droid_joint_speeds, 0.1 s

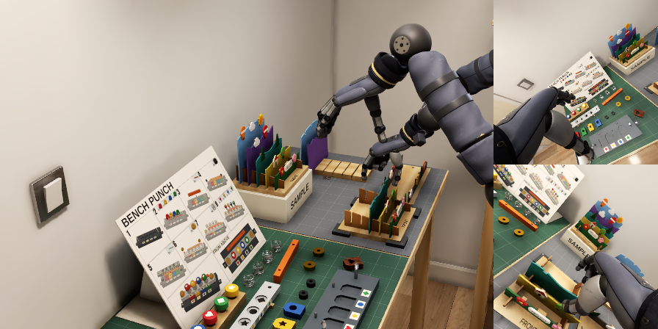R joints 53 14 -87 110 13 -91 83, 449 59 134, 9 2 -100, 99 14 9, 44, tips 15 7 125, 15 90 126, 6 43 74, -10 40 66, -21 39 60. L joints 3 73 39 118 79 -100 17, 404 459 431, 0 0 -100, -100 0 0, 96, tips 15 12 123, 21 -106 124, 4 -106 125, -13 -107 122, -28 -104 102. Torso joints 812. Base. Camera 50 1599 929, 42 -80 -43, -89 -45 -4

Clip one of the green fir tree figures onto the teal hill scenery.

[-0.02, 0.25, 0.09, 0.15, 0.11, 0.00, -0.05, 0.71, 0.000, 0.029, 0.003, 0.000, -0.025, 0.002, 0.000, 0.000, 0.000, 0.000, 0.000, 0.000, 0.000, 0.000, 0.000, 0.00, 0.00, 0.00, 0.00, 0.00, 0.00, 0.00, 0.00, 0.000, 0.000, 0.000, 0.000, 0.000, 0.000, 0.000, 0.000, 0.000, 0.000, 0.000, 0.000, 0.000, 0.000, 0.000, 0.000, 0.000, 0.000, 0.00]
